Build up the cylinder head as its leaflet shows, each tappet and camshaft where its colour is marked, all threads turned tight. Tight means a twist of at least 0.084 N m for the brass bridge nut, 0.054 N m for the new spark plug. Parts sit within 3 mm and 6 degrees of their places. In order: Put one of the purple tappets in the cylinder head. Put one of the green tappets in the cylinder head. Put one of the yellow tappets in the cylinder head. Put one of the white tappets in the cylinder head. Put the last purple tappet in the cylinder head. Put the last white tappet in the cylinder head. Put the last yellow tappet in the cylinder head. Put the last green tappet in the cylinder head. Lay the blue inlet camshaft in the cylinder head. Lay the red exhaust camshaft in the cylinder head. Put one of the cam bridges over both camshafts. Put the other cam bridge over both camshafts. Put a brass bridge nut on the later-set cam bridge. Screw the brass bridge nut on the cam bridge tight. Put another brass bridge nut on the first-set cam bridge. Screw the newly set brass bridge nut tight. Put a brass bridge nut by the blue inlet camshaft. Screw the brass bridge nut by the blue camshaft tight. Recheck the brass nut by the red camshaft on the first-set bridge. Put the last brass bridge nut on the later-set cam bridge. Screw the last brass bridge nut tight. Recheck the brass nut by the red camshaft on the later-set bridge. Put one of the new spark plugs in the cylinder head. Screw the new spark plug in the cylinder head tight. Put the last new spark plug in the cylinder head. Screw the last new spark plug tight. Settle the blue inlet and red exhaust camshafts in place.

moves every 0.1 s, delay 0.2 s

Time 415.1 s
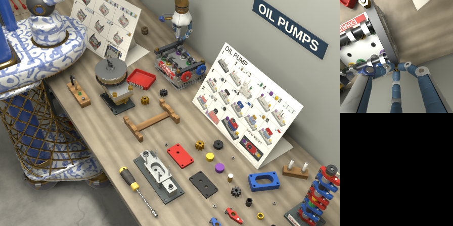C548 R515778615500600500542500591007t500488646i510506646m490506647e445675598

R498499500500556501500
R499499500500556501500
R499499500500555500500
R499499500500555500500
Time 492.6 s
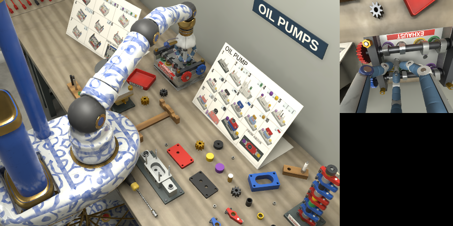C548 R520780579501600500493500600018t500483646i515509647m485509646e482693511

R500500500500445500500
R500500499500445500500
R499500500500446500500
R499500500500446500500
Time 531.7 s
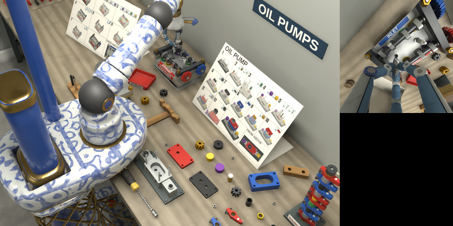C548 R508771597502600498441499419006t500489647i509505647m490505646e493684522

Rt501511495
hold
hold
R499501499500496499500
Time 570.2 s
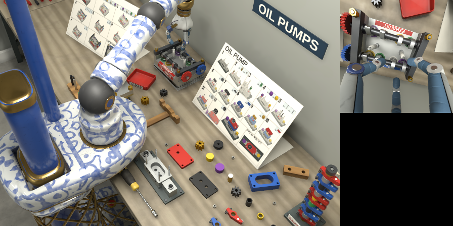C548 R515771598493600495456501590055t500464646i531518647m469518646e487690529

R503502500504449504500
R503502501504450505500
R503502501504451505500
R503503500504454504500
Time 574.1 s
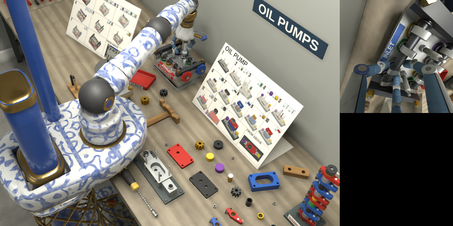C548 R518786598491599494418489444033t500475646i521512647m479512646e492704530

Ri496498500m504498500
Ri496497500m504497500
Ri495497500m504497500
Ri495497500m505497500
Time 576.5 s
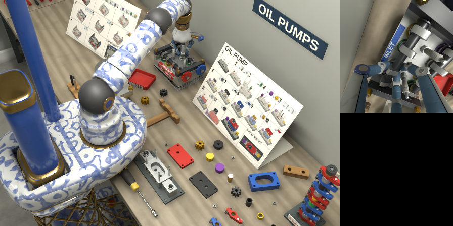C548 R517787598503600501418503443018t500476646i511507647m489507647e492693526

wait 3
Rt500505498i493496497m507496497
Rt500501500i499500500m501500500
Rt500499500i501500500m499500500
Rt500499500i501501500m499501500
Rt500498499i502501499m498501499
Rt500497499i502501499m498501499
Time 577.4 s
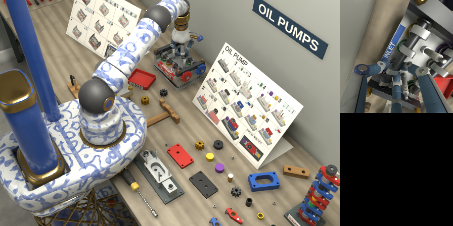C548 R517786598504600503418505443020t500474647i512508647m488508647e492690526

Rt500491500i512506500m488506500
Rt500487500i517509500m483509500
Ri516509500
Rt500495500
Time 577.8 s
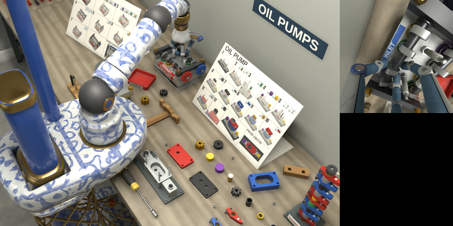C548 R517787598504600503418505443033t500468646i518511647m482511646e492690526

Rt500501500i505502500
Rt500503500m498501500
Rt500503500i501500500
hold
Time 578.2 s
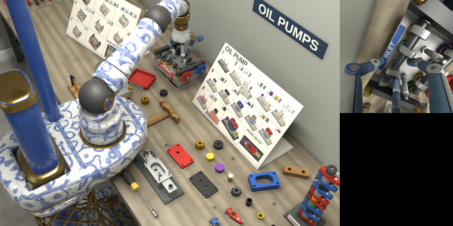C548 R517787598504600503418505443056t500461646i531518647m470517646e492690526

hold
R500492500m498501500
R499483499500502500500
R498477495500512501500m499500500
R497475491500525502500
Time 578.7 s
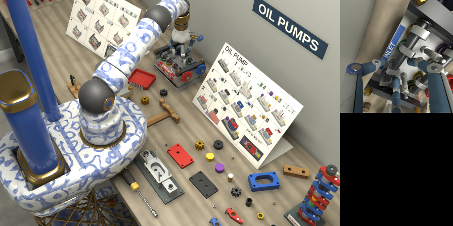C548 R517785598504600503418505443056t500464646i531518647m469518646e492689525

R496479489500538502500
R496484488499547503500m501500500
R496487489499551503500
R496489490498553503500
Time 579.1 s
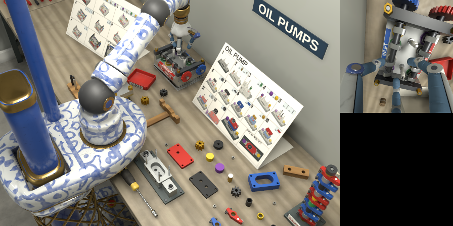C548 R516775595503600502403504476056t500464646i531518647m468518646e490680523

R496490490497553503500
R496492490497552502500
R496493490497552501500
R496493490496552501500
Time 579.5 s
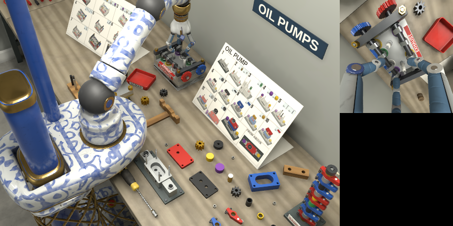C548 R514770590499600499415499553056t500464646i531518647m469518646e486675521

R496493490495552501500
R496495489495553501500
R496498487495552500500
R495502487494552500500e487495503
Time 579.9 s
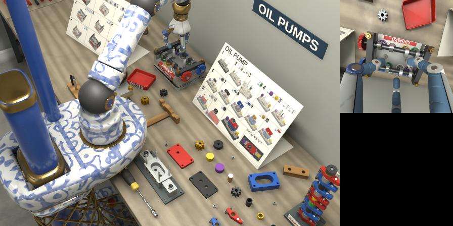C548 R512767585495600496480502598056t500464646i531518647m469518646e482671521

R496508489494548500500
R497513492494543499500
R499514495495533499500
R499513498497522500500
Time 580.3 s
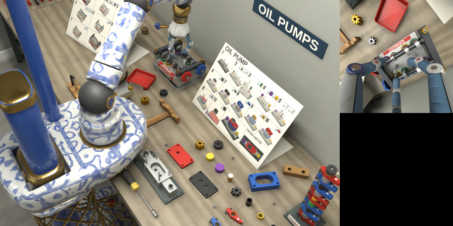C548 R510768580491599494555510583056t500464646i531518647m469518646e477669522

R499511499498511500500
R500507499499504500500
R500503500
hold
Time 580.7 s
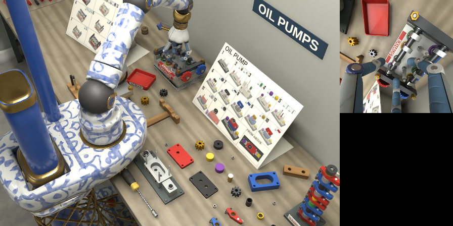C548 R509774579489599492581514557056t500464646i531518647m469518646e476672525

hold
hold
hold
R502505499501500499500
R503511499501500498500
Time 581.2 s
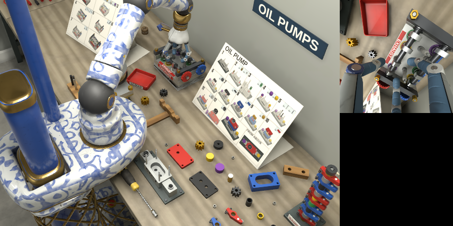C548 R509775579489599492581514556056t500464646i531518647m469518646e476672525

R502514499
R500516500501500499500
R500516500
R500514500
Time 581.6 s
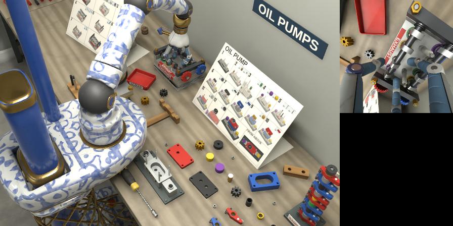C548 R510780578490599493582512557056t500464646i531518647m469518646e477673526

R500510500
R500506500
hold
hold
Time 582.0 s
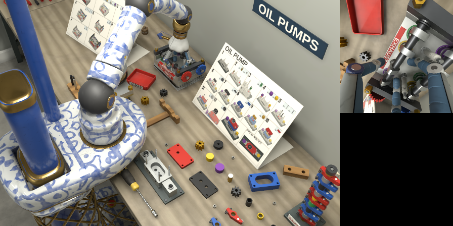C548 R510786578491599494582511557056t500464646i531518647m469518646e477676527

hold
Rt500504500i496498500m504498500
hold
Rt500504500i496498500m504498500
Rt500504500i496498500m504497500
Rt500504500i496498500m504497500
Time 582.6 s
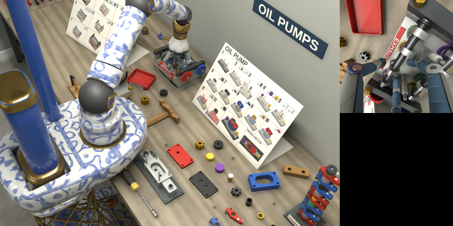C548 R510786578491599494582511557051t500466646i529517647m471517646e478677527

Rt500504500i496498500
Rt500504500i496497500m504498500
Rt500504500i496497500m504498500
Rt500504500i496497500m504498500
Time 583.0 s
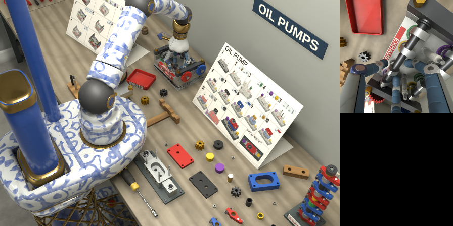C548 R510786578491599494582511557041t500471646i525514647m476514646e478677527

Rt500504500i496498500m504498500
Rt500499500i496498500m504498500
Ri496498500m504498500
Ri496498500m504498500
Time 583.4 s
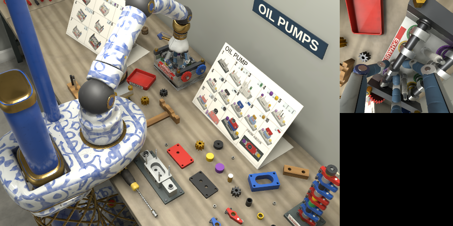C548 R510786578491599494582511557032t500475646i520511647m480512646e478677527

Ri496497500m504498500
Ri495497500m504497500
Ri495497500m504497500
Ri495497499m504497500
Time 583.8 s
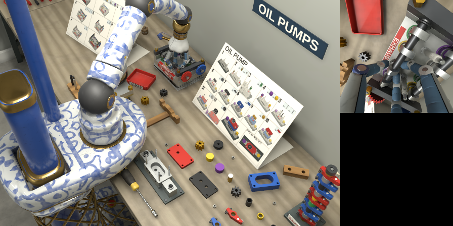C548 R510786578491599494582511557027t500473646i516510647m484510647e478677527

Ri494496499m500499499
Ri494496499
hold
Ri494495499
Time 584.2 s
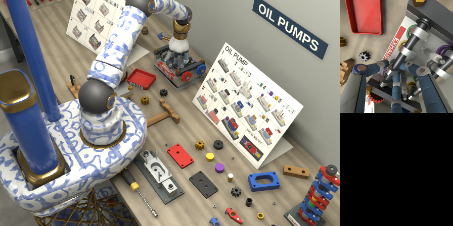C548 R510786578491599494582511557023t500473646i512508647m486509647e478677527

R500500499t500502499i496496497m503498498
Rt500506498i491493494m509495496
Rt500510496i486490490m513492493
Rt500510496i485490490m514492493
hold
Rt500509497
Ri486490491
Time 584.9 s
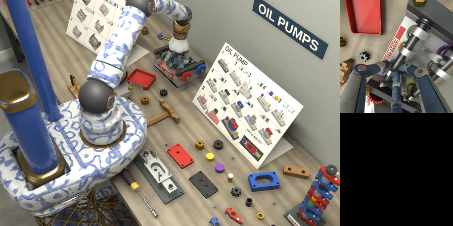C548 R510786578491599494582511557018t500475645i509507647m487508646e478677527

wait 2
R500499499501500498500
R499499499503500495500
R499499499504500494500
R500499500505500494500
R500500500505500493500
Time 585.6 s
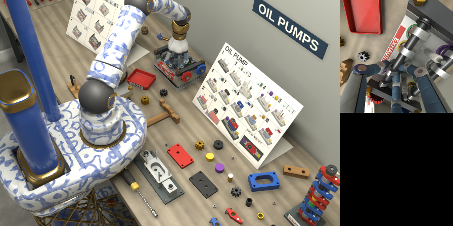C548 R510786578494600496582507557018t500475646i509507647m487508646e476675527

R500500499504500494500
R500500500502500497500
hold
hold
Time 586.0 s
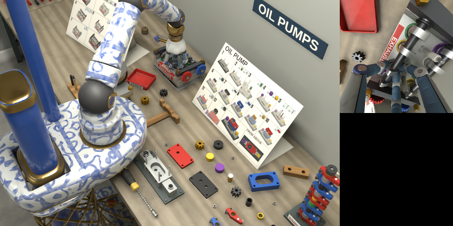C548 R511786579504600503582495557018t500475646i509506647m487507646e472670526

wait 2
Rt500507498i491495495m508496496
Rt500502499i498499499m502499499
Rt500499500i501500500m499500500
Rt500499500i501501500m499501500
Rt500498500i502501500m498501500
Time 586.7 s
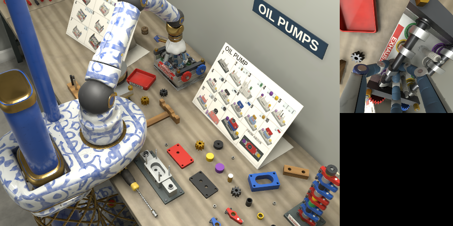C548 R511786579504600504582494557020t500474646i510507647m486507646e472670526

Rt500498500i502501500m498501500
Rt500493500i508504499m492505500
Rt500488500i517509499m486508500
Rt500488500i519510499m486509500
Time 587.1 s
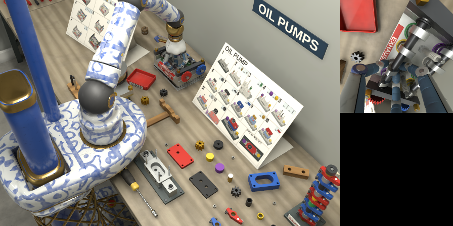C548 R511786579504600504582494557024t500471646i512508647m484509646e472670526

Rt500494500i514508500m490506501
Rt500499500
Rt500503500
Rt500504500
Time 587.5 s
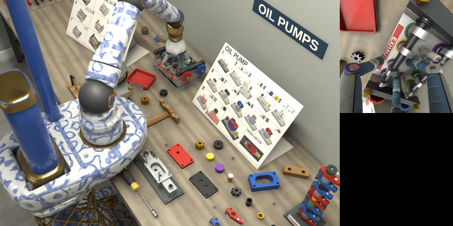C548 R511786579504600504582494557056t500460646i529517646m470517646e472670526

Ri501500500
hold
hold
R500493499
R500484499
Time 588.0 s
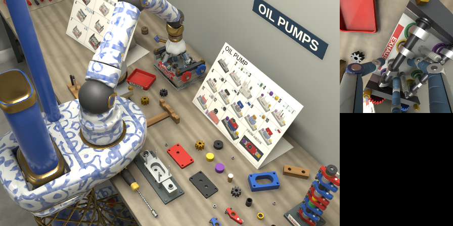C548 R511786579504600504582494557055t500463646i531518646m470517647e472670526

R499473498
R499463498
R498452496499500502500
R497447494497500503500
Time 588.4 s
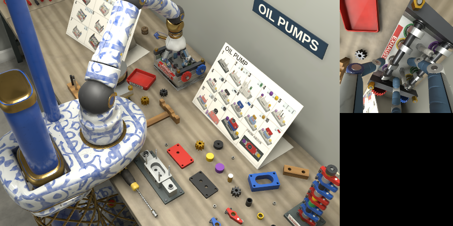C548 R511780578504600504582494557055t500464646i531518646m470517647e471666523

R497449494497500503500
R497455495498500502500
R497466495
R498477496499500501500
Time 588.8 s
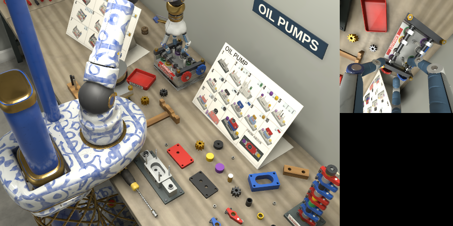C548 R509758576501600501582498557055t500464646i531518646m470517647e468656515

R499488498
R500497499
hold
hold
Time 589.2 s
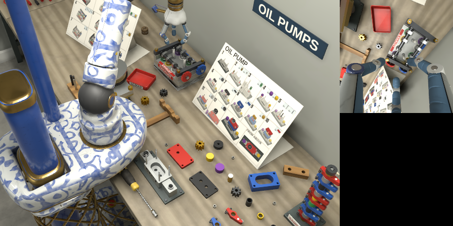C548 R509747574500600501582500557055t500464646i531518646m470517647e466652511

hold
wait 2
R501504504500496500500
R503508509500490501500
R505511513500480501500
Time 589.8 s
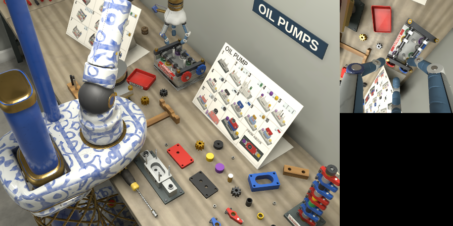C548 R508747574500600500582500557055t500464646i531518646m470517647e466652511

R506513513500469501500
R505513513500459502500
R505512513500453503500
R505511512501450503500
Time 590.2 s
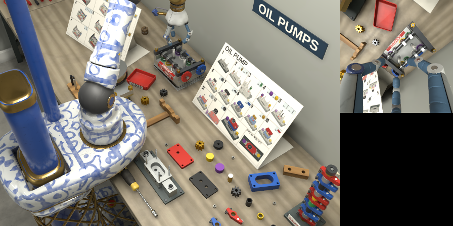C548 R510752579499600499561501579055t500464646i531518646m470517647e471658515

R505511511501449503500e514517508
R504510511501449503500
R504510510502449503500
R505510510503449504500
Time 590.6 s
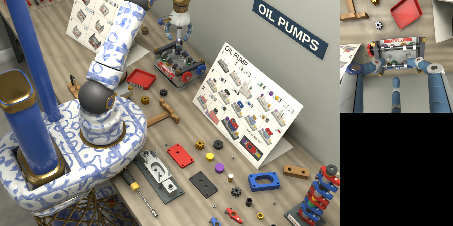C548 R512757584496600497491502600055t500464646i531518646m470517647e479666519

R504509509502450504500
R503510510502449504500
R504511510503449504500
R505512511504449505500
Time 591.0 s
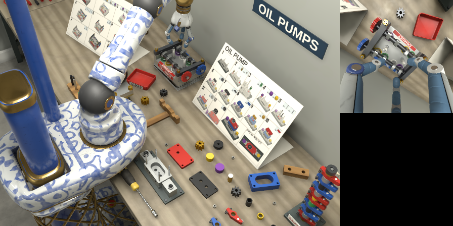C548 R514761589493600495423498564055t500464646i531518646m470517647e485674522

R504512511504450505500
R504514511504454505500
R504514511503460504500
R504515510503470503500
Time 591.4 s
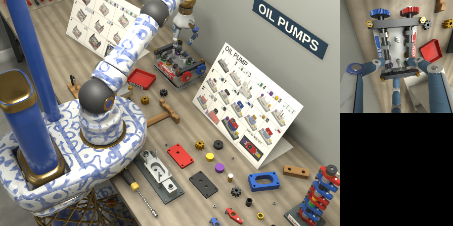C548 R516767594491599493401490491055t500464646i531518646m470517647e490686525

R502514507502481502500
R502510504501490501500
R501506502
R500503501501499500500
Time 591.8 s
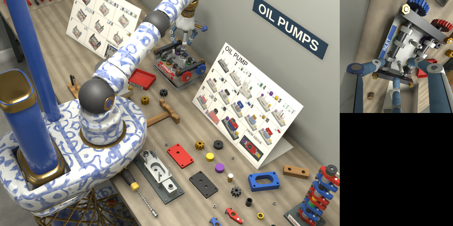C548 R517773598489599492417487447055t500464646i531518646m470517647e490699530

hold
hold
hold
hold
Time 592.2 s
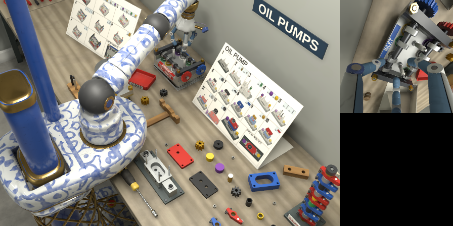C548 R518775598489599493419487443055t500464646i531518646m470517647e490701530

R500505500500500499500
R500511500501500498500
R500514500
R500515499
R500516500
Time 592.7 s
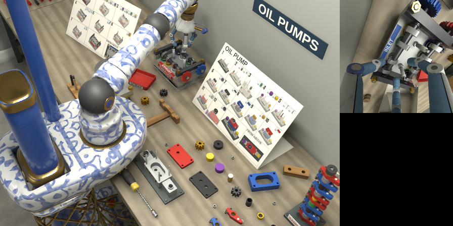C548 R518777598491599493418488443055t500464646i531518646m470517647e490700530

R500515500
R500510500
R500505500
R500503500
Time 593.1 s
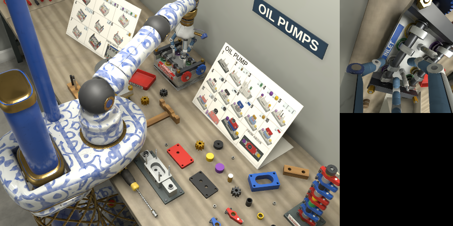C548 R518784598491599493418489443055t500464646i531518646m470517647e491703530

hold
hold
hold
Rt500505500i496498500m505497500
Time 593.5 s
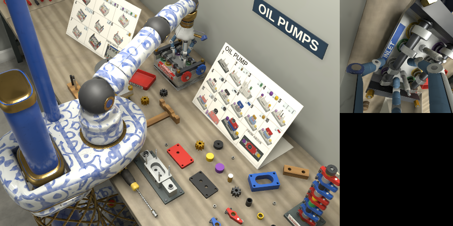C548 R518786598491599494418489443055t500464646i531518646m470517647e491704530

hold
Ri496498500
Rt500504500i496498500m505497500
Rt500504500i496498500m505497500
Rt500504500i496498500m505497500
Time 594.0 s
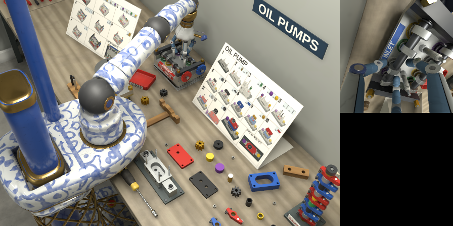C548 R518786598491599494418489443046t500468646i528516646m474515647e491704530

Rt500504500i496498500m505497500
Rt500504500i496498500m505497500
Rt500504500i496498500m505497500
Rt500504500i496497500m505497499
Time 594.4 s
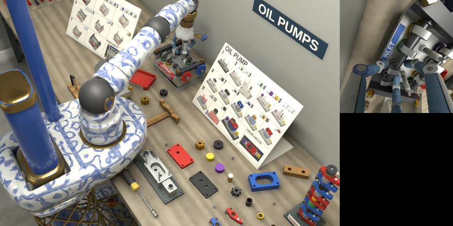C548 R518786598491599494418489443035t500473646i523514646m480512647e491704530

Rt500499500i496497500m505497499
Rt500499500i496497500m505497499
Ri496498500m505497500
Ri496498500m504497500
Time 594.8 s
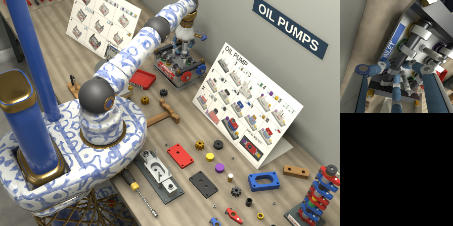C548 R518786598491599494418489443027t500475647i519511647m484510647e491704530

Ri496497500m500499500
Ri496497500m499499499
Ri495496500
Ri495496499
Ri494495499
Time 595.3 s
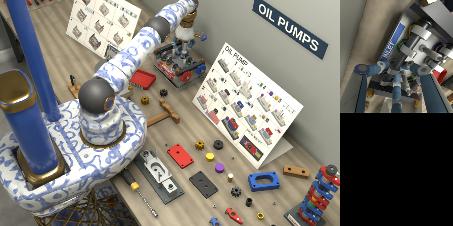C548 R518786598491599493418489443024t500474647i515510647m486510647e491704530

Ri494495499
Ri494495499
Rt500503499i494495496m504497498
Rt500508497i489492492m509494495
Rt500512495i485489489m514491492
Rt500511496
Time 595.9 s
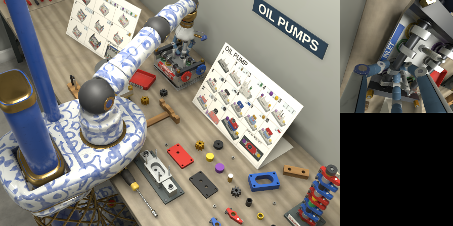C548 R518786598491599493418489443021t500475647i511508648m486509646e491704530

hold
R501498500i486490491m511492494
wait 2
R500499500502500497500
R499499500504500494500
R499499499505500493500
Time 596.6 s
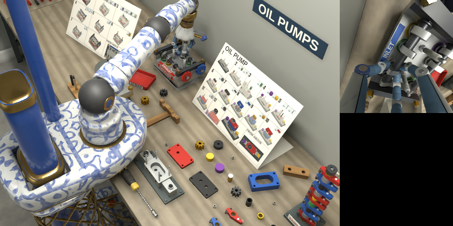C548 R518786598491599493418489443018t500476646i511508647m488509646e491704530

R499500499505501493500t500508497i489491493m509493495
R499500499505501493500t500507497i491492494m507494496
R499500499504500494500
R499500499
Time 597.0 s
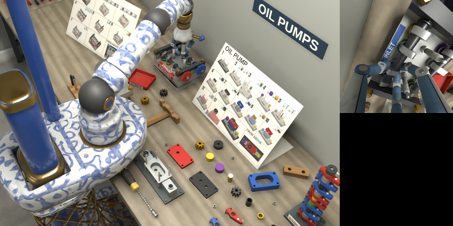C548 R517786598500600500418500443018t500476646i511508647m488509646e491693527

R500500499501500499500m507495496
hold
hold
R500499500
